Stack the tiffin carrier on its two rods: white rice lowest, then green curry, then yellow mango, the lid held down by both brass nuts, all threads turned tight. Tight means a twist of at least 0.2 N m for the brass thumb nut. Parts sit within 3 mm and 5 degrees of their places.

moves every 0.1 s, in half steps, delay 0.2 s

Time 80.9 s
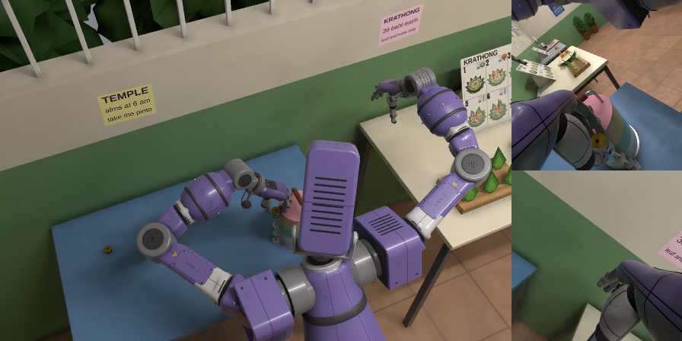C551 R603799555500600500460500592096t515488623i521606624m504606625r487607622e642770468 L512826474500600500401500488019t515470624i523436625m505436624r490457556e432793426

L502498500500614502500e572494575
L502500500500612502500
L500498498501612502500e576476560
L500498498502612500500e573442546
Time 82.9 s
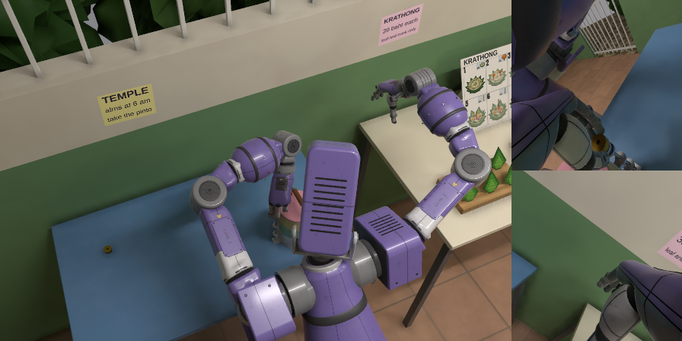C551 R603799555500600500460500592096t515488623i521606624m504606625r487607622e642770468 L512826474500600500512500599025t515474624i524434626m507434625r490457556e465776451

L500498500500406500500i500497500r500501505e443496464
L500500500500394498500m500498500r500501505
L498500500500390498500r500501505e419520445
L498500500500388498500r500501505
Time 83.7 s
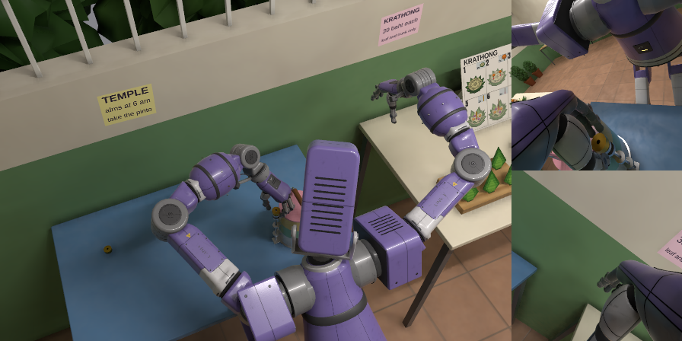C551 R603799555500600500460500592096t515488623i521606624m504606625r487607622e642770468 L512825474499600500404499529032t515476624i524430625m507430625r490460565e441776433

L500498498502396499500
L502498500502406499500
L502498500502414499500e523418454
L500500498500418500500e528428470
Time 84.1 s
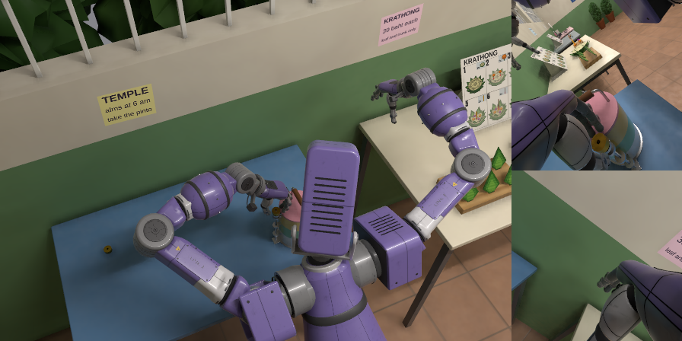C551 R603799555500600500460500592096t515488623i521606624m504606625r487607622e642770468 L512825473499600500410499455032t515476624i524430625m507430625r490460566e434770418

L500500498500420500500e523458491
L500502500500418500500e515488514
L500502500500412500500e519506540
L500500500500400500500e529514567
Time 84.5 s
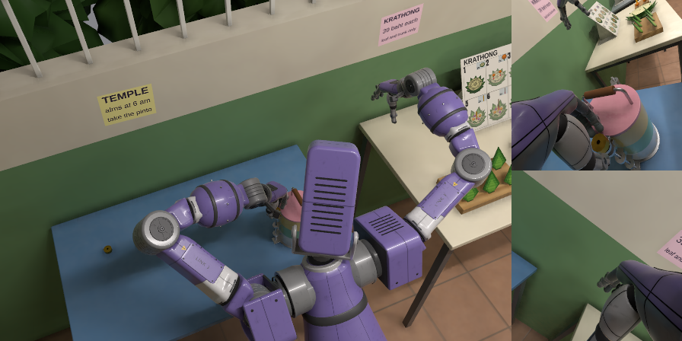C551 R603799555500600500460500592096t515488623i521606624m504606625r487607622e642770468 L512825473500600500450499413032t515476624i524430625m507430625r490460566e438757412

L502498500502390500500e545522593
L501500502502388500500e563530606
L502502500500388500500
L502502499500388502500
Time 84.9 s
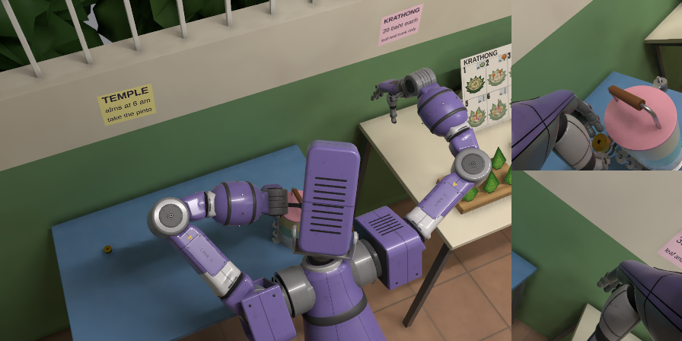C551 R603799555500600500460500592096t515488623i521606624m504606625r487607622e642770468 L512825473500600500520500402032t515476624i524430625m507430625r490460566e444760424

L500500498499386504500
L500502498498390501500e587482542
L500504498498400501500
L500502498498418501500e553492521
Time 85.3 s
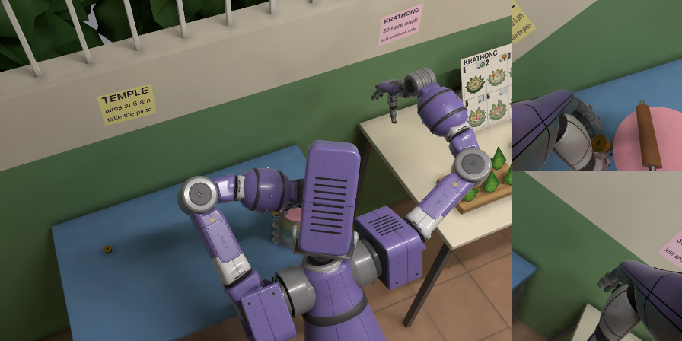C551 R603799555500600500460500592096t515488623i521606624m504606625r487607622e642770468 L512825474500600501584500446032t515476624i524430625m507430625r490460566e461759440

L500502498500452502500
L500500500500480500500
hold
hold
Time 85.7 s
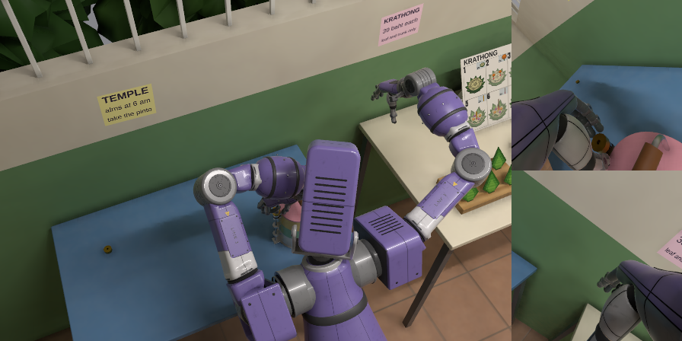C551 R603799555500600500460500592096t515488623i521606624m504606625r487607622e642769468 L512826473499600500600501492032t515476624i524430625m507430625r490460566e472757445

L500500500500504500500t500496500i500505500m500504500
L500500500500508500500
L500500500500514500500t500496500i500506500m500504500
L500500500500520500500t500496500i500504500m500504500
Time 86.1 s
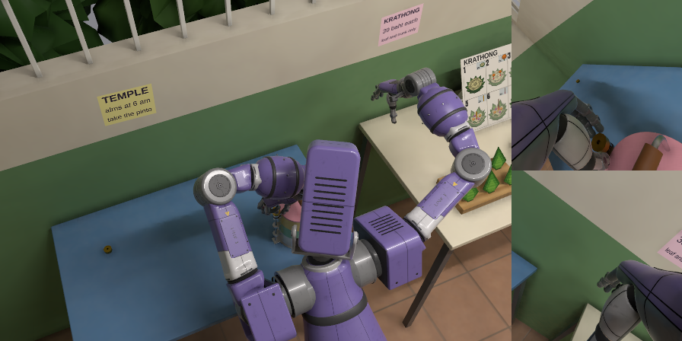C551 R603799555500600500460500592096t515488623i521606624m504606625r487607622e642770468 L512826473500600500600500490028t515475624i524432626m507432625r490460566e472758445

L500500500500532500500t501496499i500503499m500502499
L500500500500544500500t502482495i498509497m499507497r500500498
L500500500500566500500t503471488i498515494m499512494r500500497
L500500500500584500500t502470488i498515495m499512495e443506472
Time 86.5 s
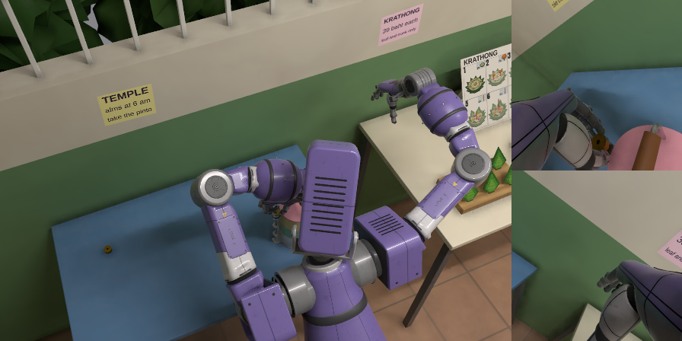C551 R603799555500600500460500592096t515488623i521606624m504606625r487607622e642770468 L512826473500600500597500477022t515472624i524436626m506435625r490460566e470758444

L498500500500598500500i498516494m500512495r500500497
L500500500500608500500i497516495r500500497e403544460
L500500500500612500500t501474490i497514495m500511496
L498500500500610498500t501477492i497513496m500510497r500500497
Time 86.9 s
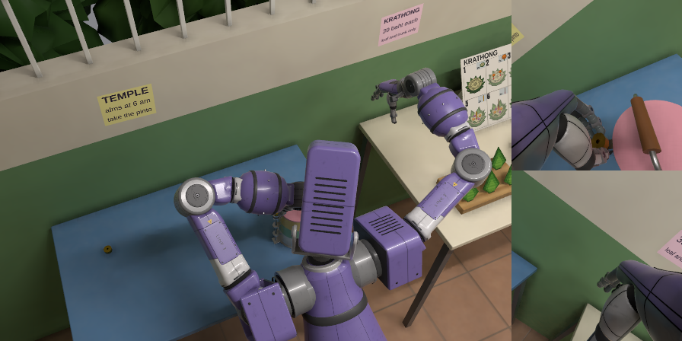C551 R603799555500600500460500592096t515488623i521606624m504606625r487607622e642770468 L512826473500600500562500421018t516469624i524437625m506437624r490460562e459759439

L500500500500610500500t501480493i498512496m500509497
L500502500500610500500t501482494i499510497m500508497r500499497
L500502500498608500500t500485495i499509497m500506497
L500500500499604498500t500487496i499508498m500506498r500499498
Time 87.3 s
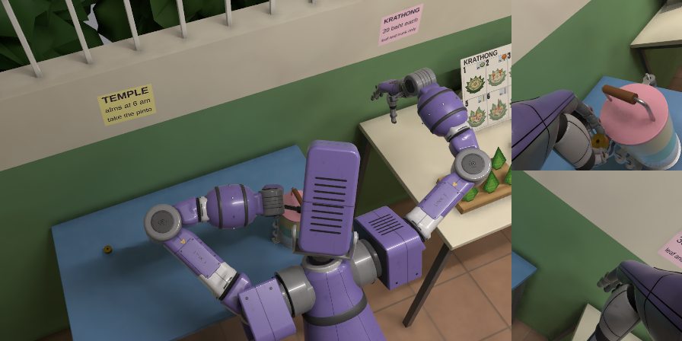C551 R603799555500600500460500592096t515488623i521606624m504606625r487607622e642770468 L512826473499600500487500401018t515470624i524437625m506436625r490459559e438772427

L500502502500600498500m500506498r500499499
Re500500498 L500500502500604500500t501485496i498509498r500499499e493560511
L500500500500604500500r500499499
L500502500500608500500
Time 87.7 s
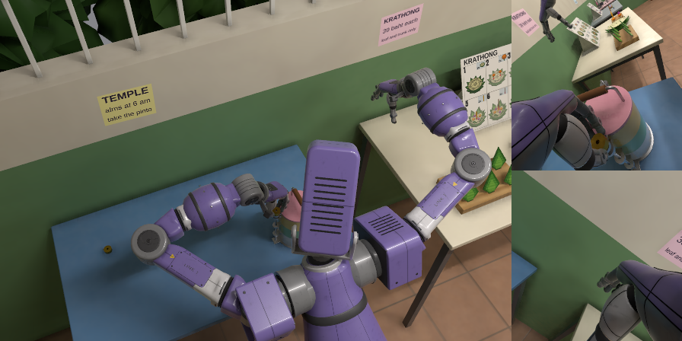C551 R603799555500600500460500592096t515488623i521606624m504606625r487607622e642770468 L512826473500600500423500436019t514470624i524437625m506436624r490458556e430785420

L500502500500610500500t501486496i499508497
L500502500500614502500
L502502500500612502500t501488496i499507497m500505498e564516577
L502502500500614502500e572494575
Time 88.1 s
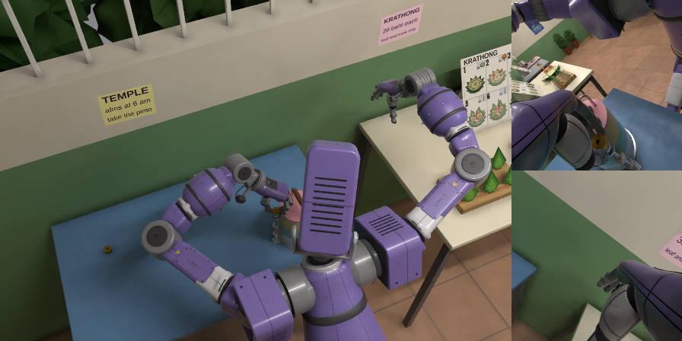C551 R603799555500600500460500592096t515488623i521606624m504606625r487607622e642770468 L512826473501600500400500507019t515470624i524437625m506436625r490457555e434795429

L500502500500612502500t501486496
L500500500501614502500t501481494i498509497m500506498e581478565
L502500500501614502500t501477493i498511497m500508497e575450549
Re500504500 L502500500501614504500t502476492i498512497m500509497e574416534
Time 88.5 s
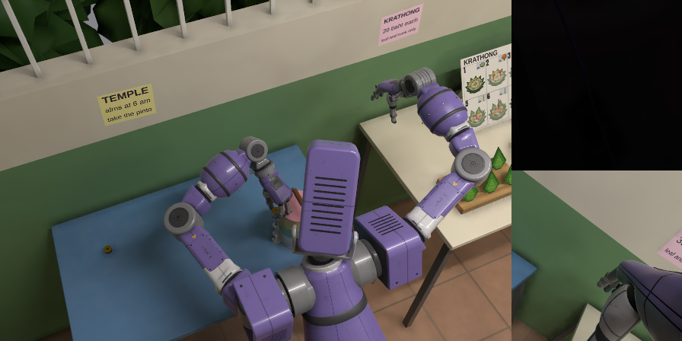C551 R603799555500600500460500592096t515488623i521606624m504606625r487607622e642769468 L512826474501600500436501577019t515471624i524437625m506437624r490457555e447797444

L500500500501602504500i498513496e569412523
L500500498501588504500t501478493i498512496e555428511
L499500498501560502500t500481494i498511496m500508497e536452505
L498500500t500483495i498509497m500506498
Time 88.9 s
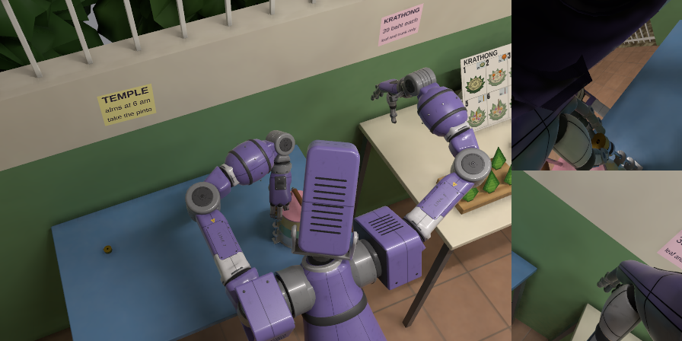C551 R603799555500600500460500592096t515488623i521606624m504606625r487607622e642770468 L512826474501600500499500600018t516470624i524437625m506437624r490457555e461784452

Lt499485495m500505498
Lt499488497i498506498m500503499
Lt499491498i499505499m500502500
L500500500500502502500
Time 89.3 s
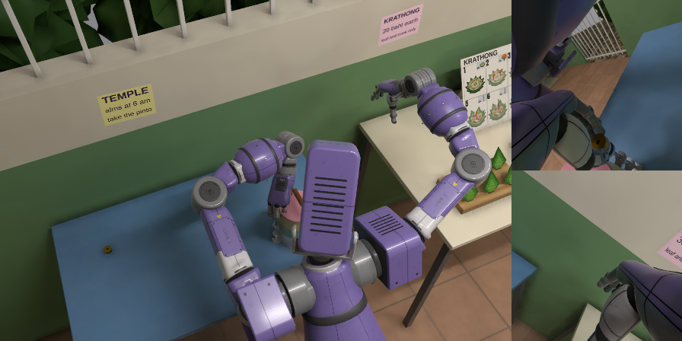C551 R603799555500600500460500592096t515488623i521606624m504606625r487607622e642770468 L512826474501600500525500597019t515471624i524437625m507437625r490457555e466778452

L500502500500500502500t500494498i499503499m500502499
L500502500500496500500t500498499i500501499m500501499e499490496
L500500500500494500500t500501500i500499500m500499500e499484494
L500500500502490500500t500501500i500499500e499482494
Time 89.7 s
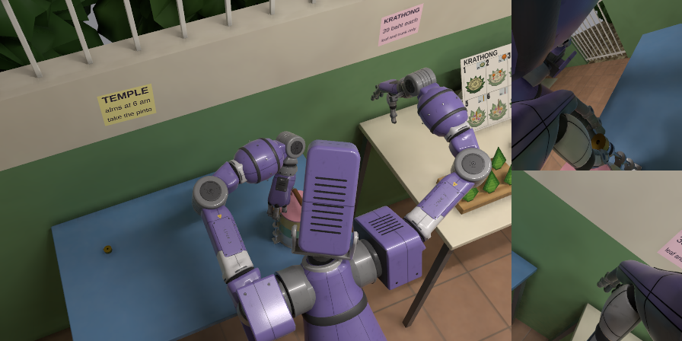C551 R603799555500600500460500592096t515488623i521606624m504606625r487607622e642770468 L512826474500600500525500597020t514472624i524437625m507436625r490457555e466778452

L500500500500484500500t500502500i500498500m500498500
L500498500500470500500t500502500i500497500m500497500e490490491
L500498500500452500500t500504500i500495500m500495500r500501502
L500496500500432500500r500501505
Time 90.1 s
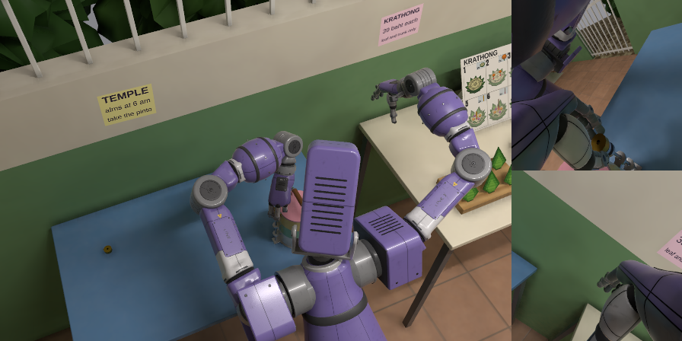C551 R603799555500600500460500592096t515488623i521606624m504606625r487607622e642770468 L512826474500600500515500599025t514474624i524435625m507434625r490457555e466775451

L498498500500414500500t501502500r500502508
L498500500500400500500r500502506
L498500500500392500500r500501505e423514451
L500500500500388498500
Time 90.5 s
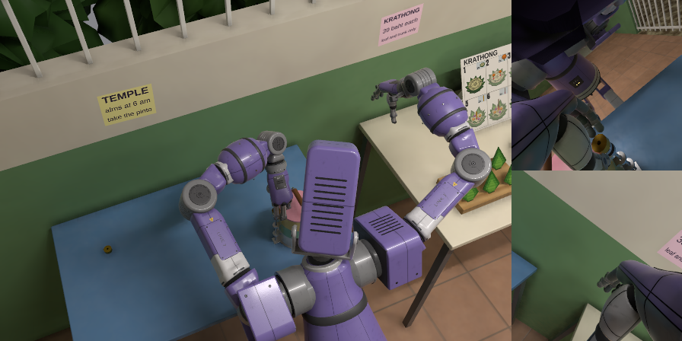C551 R603799555500600500460500592096t515488623i521606624m504606625r487607622e642770468 L512826474499600500464500593032t515477624i524430625m507430625r490459562e459775447

L500500500500388498500r500500502
L500498500500386498500e428502423
L498500500502388499500
L498500500502392499500
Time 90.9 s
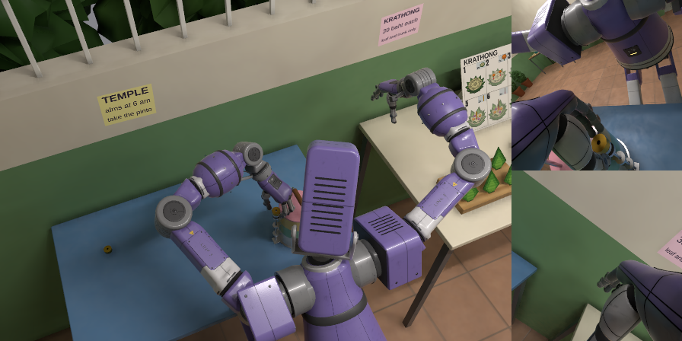C551 R603799555500600500460500592096t515488623i521606624m504606625r487607622e642770468 L512826474499600500408499539032t515477624i524430625m507430625r490460566e443776435

L500498500502394499500e472464429
L502498500500402498500
L502498499500412498500e514426452
L500498498502416500500e528418461
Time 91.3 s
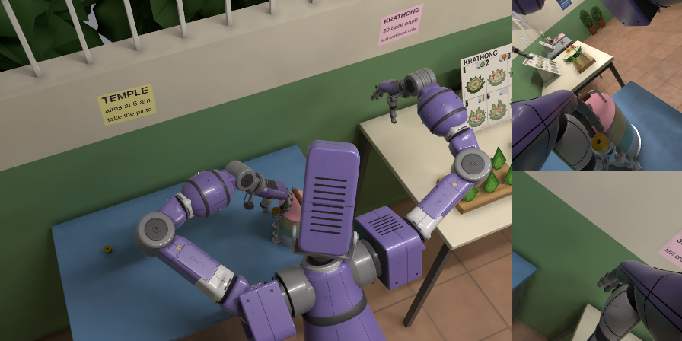C551 R603799555500600500460500592096t515488623i521606624m504606625r487607622e642770468 L512826474499600500407499463032t515477624i524430625m507430625r490460566e434772420

L500498498502418500500e526444479
L500502498500422500500e517478504
L500502502500414500500e516498528
L501500502500406500500e524510555
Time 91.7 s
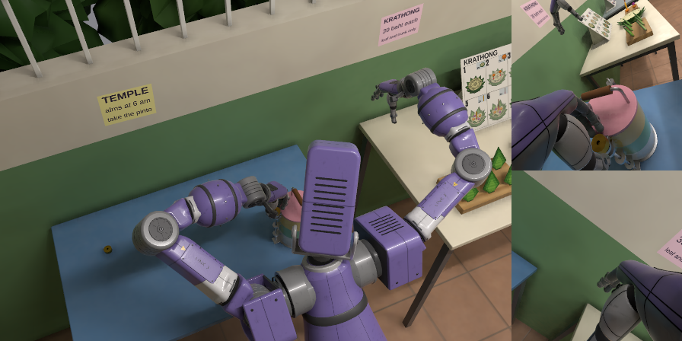C551 R603799555500600500460500592096t515488623i521606624m504606625r487607622e642770468 L512826473500600500444499417032t515477624i524430625m507430625r490460566e438758413

L501498502502394500500e538520581
L502498500502388500500e554530601
L500500500500388500500e573524600
L500502500500386502500
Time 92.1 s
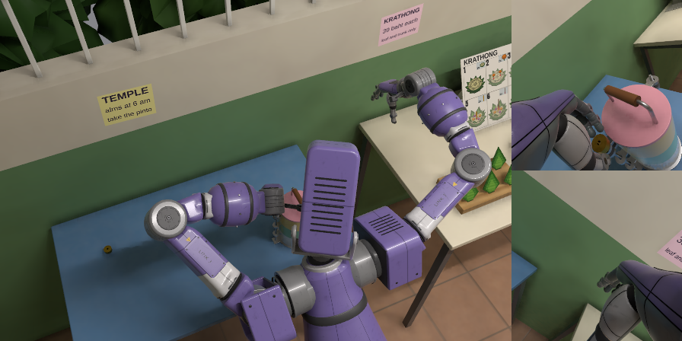C551 R603799555500600500460500592096t515488623i521606624m504606625r487607622e642770468 L512825474500600500509500400032t515477624i524430625m507430625r490460566e442760422

L500502498500388502500
L502502499498388501500e596474546
L500504498498394501500
L500502498498408501500
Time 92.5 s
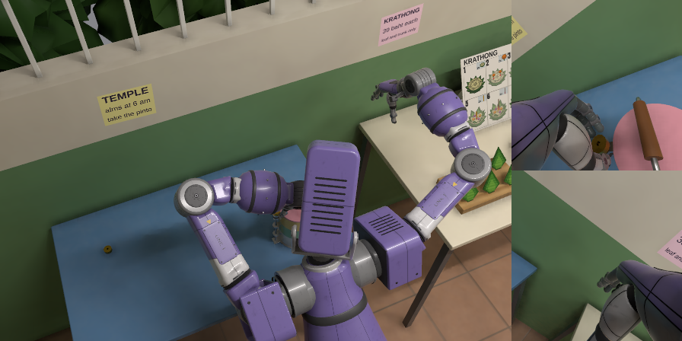C551 R603799555500600500460500592096t515488623i521606624m504606625r487607622e642770468 L512826474501600501579500438032t515477624i524430625m507430625r490460566e458761439

L500502498500436502500e539498518
L500502500500470502500
hold
hold
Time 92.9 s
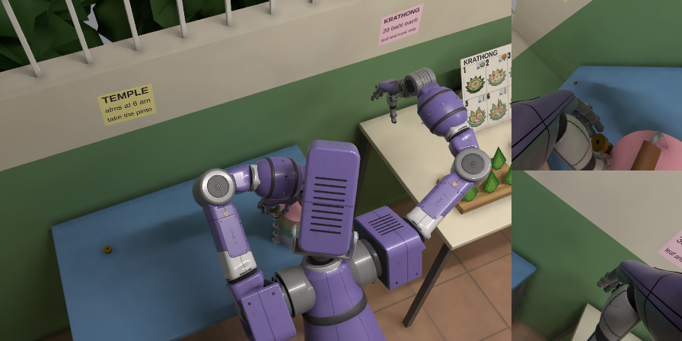C551 R603799555500600500460500592096t515488623i521606624m504606625r487607622e642770468 L512826474500600501600500491032t515477624i524430625m507430625r490460566e471759445

L500500500500500500500
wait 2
L500500500500504500500t500495500i500505500m500505500
L500500500500508500500
L500500500500512500500i500505500m500505500
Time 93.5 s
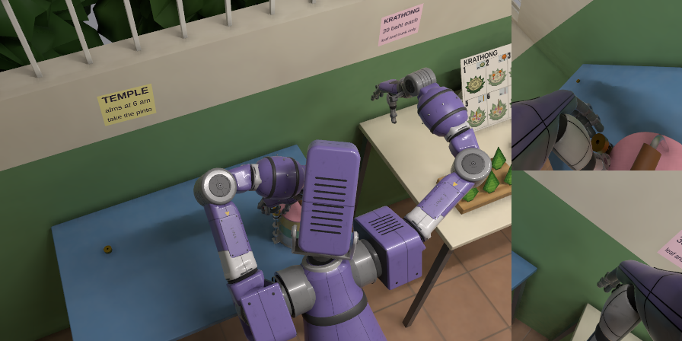C551 R603799555500600500460500592096t515488623i521606624m504606625r487607622e642770468 L512826474499600500600501492032t515477624i524430625m507430625r490460566e472759445

L500500500500518500500t500496500i500504500m500504500
L500500500498530500500t500494499i499503499m499503499
L500500500498546500500t502481494i498509497m499508496r500499498
L500500500500568500500t503470488i497514495m499513494r500500497
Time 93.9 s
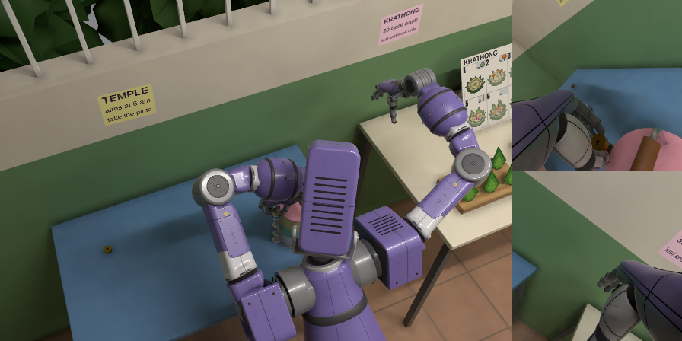C551 R603799555500600500460500592096t515488623i521606624m504606625r487607622e642770468 L512826474499600500598501481022t515473624i524436626m507436625r490460566e471759445

L500500500500584498500t502473489i498513495r500500497e443504470
L498500500500598498500t501473490i498514495m500513495r500500497
L498498500500608500500t501475490m500512495r500500497e404538456
L500498500500612500500t500476491i498512496m500511496r500500497e394564454
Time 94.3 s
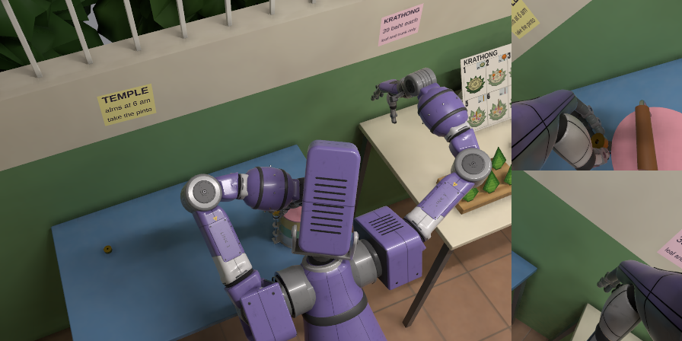C551 R603799555500600500460500592096t515488623i521606624m504606625r487607622e642770468 L512826474500600500576500435018t516470624i523437625m506437624r490460563e463759441

L500500500500610500500t500479493i499511497m500510497r500500497
L498500500500612498500t499481493i499510497m500509496r500499497
L498500500500610498500t499483495i499509498m500508497
L500500502500608498500t499485496i499508498m500507497r500499498e442558443
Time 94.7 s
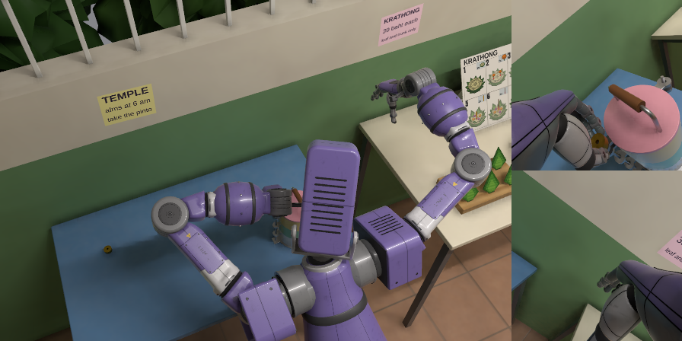C551 R603799555500600500460500592096t515488623i521606624m504606625r487607622e642770468 L512826473499600500507500400018t516470624i524437625m506437625r490459559e443770431

L500500502500606498500t499487496i499507498
L500500502498602500500t499488496i499506498m500506498r500499499
L500500502498602500500t499489497i499505498m500505498r500499499e491562512
L500500502499602498500
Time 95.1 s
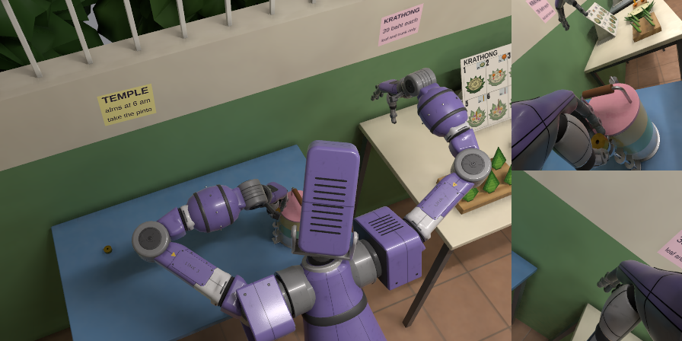C551 R603799555500600500460500592096t515488623i521606624m504606625r487607622e642770468 L512826473499600501435500424019t515471624i524437625m506437625r490458556e431782420

L500500502499606498500t499487496i498506498m500506498
L500500500498610500500t499485496i498508498m500507497
L502500500498614500500t499485495
L502500500496614501500t499484495i499509498m500508497e564518577
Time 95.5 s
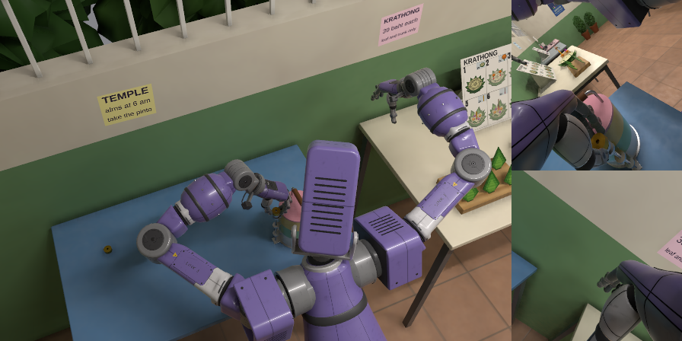C551 R603799555500600500460500592096t515488623i521606624m504606625r487607622e642770468 L512826474499600501401500487019t516470624i524436625m506436625r490457556e431793426

L502500500498614501500e572496575
L502500500498614501500t499485495
L502498500498612501500i498508497e576480560
L502498500498612501500t499486496m500507497e575450549
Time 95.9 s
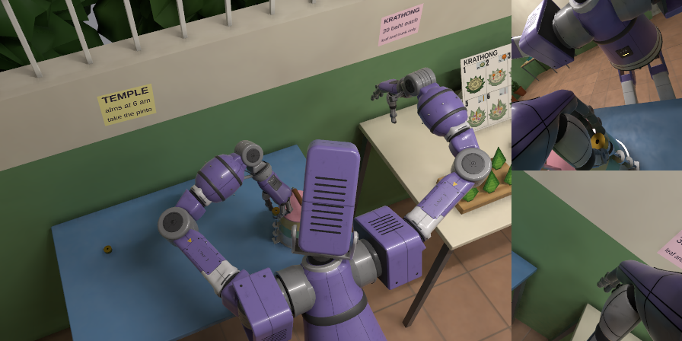C551 R603799555500600500460500592096t515488623i521606624m504606625r487607622e642769468 L512826474500600501423499563019t515470624i524437625m506436625r490457556e443797441

Re500504500 L502498500500610502500t499487496i498507497e570418533
L502498500500604502500t499486496i499507498e567414522
L502498499499586504500t499484495i499508498m500508497e557426512
L500498498499560504500t500482494i499509497m500509496e540450506
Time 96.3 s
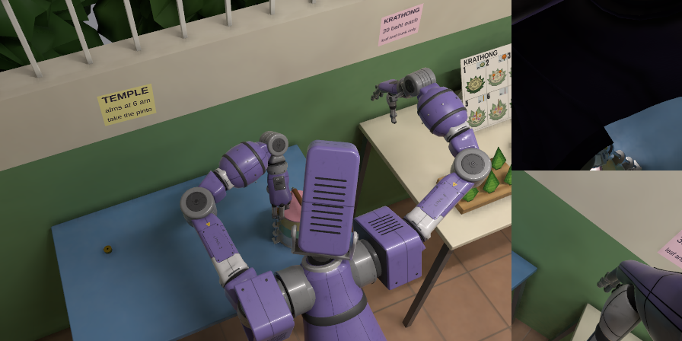C551 R603799555500600500460500592096t515488623i521606624m504606625r487607622e642770468 L512826474501600501482499598019t515470624i524437625m506436625r490457556e458788451

hold
Lm499509497
L500498500500500500500i498508498m499508497
hold
